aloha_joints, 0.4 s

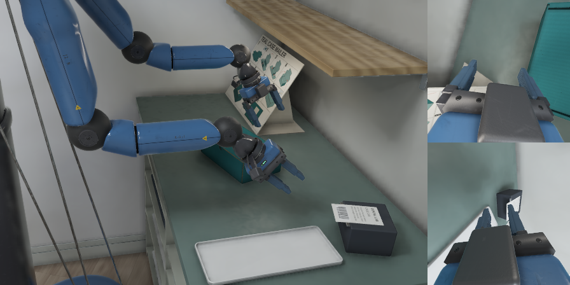R joints 3 4 89 -11 -41 -81, 636 -275 119, 78 -17 -61, 61 -6 79, 40. L joints -5 31 61 11 -63 -73, 720 125 126, 47 -21 -86, -87 -29 -40, 94. Torso joints 832. Base. Camera 159 -1195 735, 24 86 -45, 97 -25 5
[-0.084, 0.540, 1.066, 0.187, -1.100, -1.283, 1.00, 0.059, 0.075, 1.546, -0.184, -0.718, -1.406, 0.42, 0.832, 0.000, 0.000, 0.000]

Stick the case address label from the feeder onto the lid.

[-0.084, 0.541, 1.064, 0.188, -1.098, -1.284, 1.00, 0.168, 0.183, 1.271, -0.369, -0.379, -1.175, 0.42, 0.832, 0.000, 0.000, 0.000]
